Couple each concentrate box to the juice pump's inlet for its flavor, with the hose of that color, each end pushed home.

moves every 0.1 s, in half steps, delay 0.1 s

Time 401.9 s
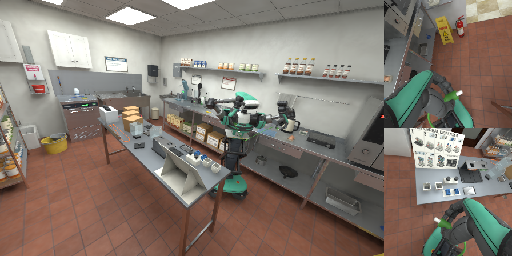C523 R611606549541591492409540489015t516530624i524560625m506560626r490543556l478542551e563579616 L711605545458591495411460520016t515471624i524441625m507440625r489457556l478458551e769585601

B473460499
B471458499
B471457499
B469456499
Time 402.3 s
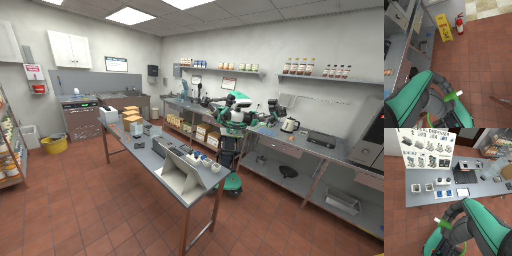C523 R595606562541591492409540489015t516530624i524560625m506560626r490543556l478542551e547579628 L694605557458591495411460521016t515471624i524441625m507440625r489457556l478458551e753585613

B469455498
B468454498
B468453499
B467452499
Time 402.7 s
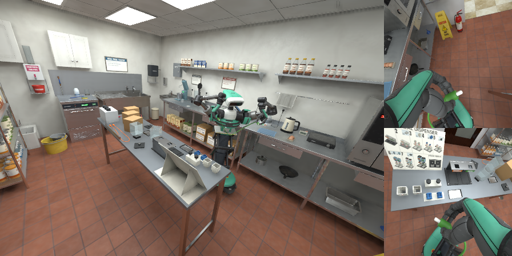C523 R576606576541591492409540489015t516530624i524560625m506560626r490543556l478542551e529579643 L676605571458591496411460521016t515471624i524441625m507440625r489457556l478458551e735585626

Rt502527490i497487495 B467451499
B467451499
B466451499
B466451498
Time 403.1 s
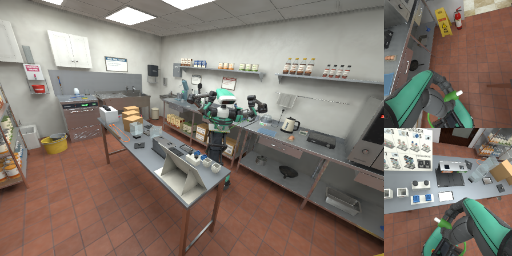C523 R556606591541591491409540489015t516530624i524560625m506560626r490543556l478542551e510579658 L656605585458591496411460521016t515471624i524441625m507440625r489457556l478458551e716585641

Li498513495 B466451498
B466451499
B466451499
B467451499
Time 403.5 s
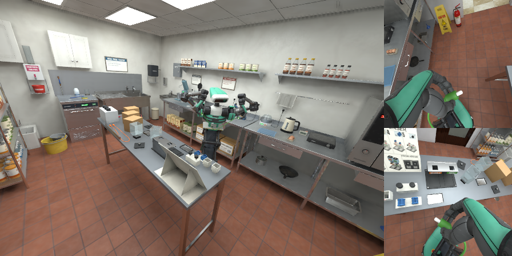C523 R537606606541591491409540490015t516530624i523560625m506560626r490543556l478542551e491579673 L636605601458591496411460522016t515471624i525441625m507440625r489457556l478458551e696585655

B467452499
B467453499
B468454498
B469454498
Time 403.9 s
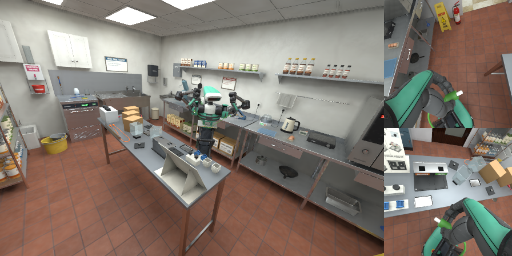C523 R517606621541591491409541490015t516530624i523560625m506560626r490543556l478542551e472579689 L617605615458591496411460522016t515471624i525441625m507440625r489457556l478458551e677585670

B470455499
B470457499
B471459499
Lt503472490 B472460499
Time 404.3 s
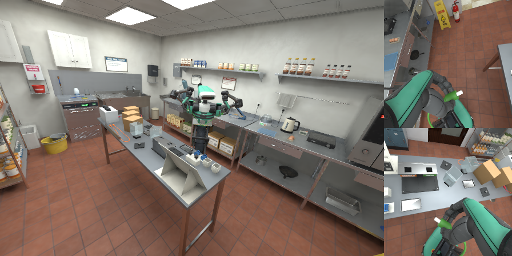C523 R500606635541591491409541490015t516530624i523560625m506560626r490543556l478542551e454579703 L599605629458591496411460522016t515471624i525441625m507440625r489457556l478458551e660585684

B473461499
B475463499
B476465499
B477466499
